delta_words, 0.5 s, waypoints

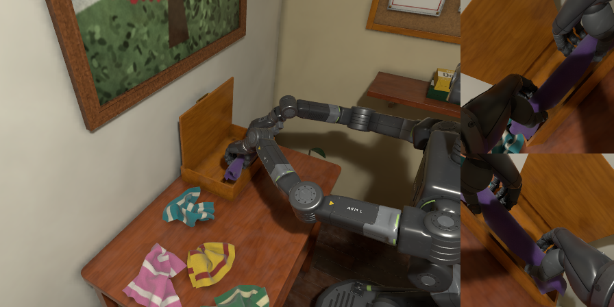R 114 866 1168, -6 100 3, -97 -6 23, 35, tips 21 17 125, 20 70 126, 4 65 127, -13 59 122, -28 58 109. L 36 867 1037, -5 100 3, 67 6 -74, 35, tips 17 -19 124, 21 -71 126, 3 -66 127, -12 -62 122, -28 -60 109. Camera 982, 0 62 78, 100 0 0

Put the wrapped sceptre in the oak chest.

R left 8 down 9 away 19 tipaway 0 close 15t499541486i500477493m500486494r501494498l500500500 L left 8 down 9 away 19 tipaway 0 close 15t502461487i500522494m501516494r500506497l500500500
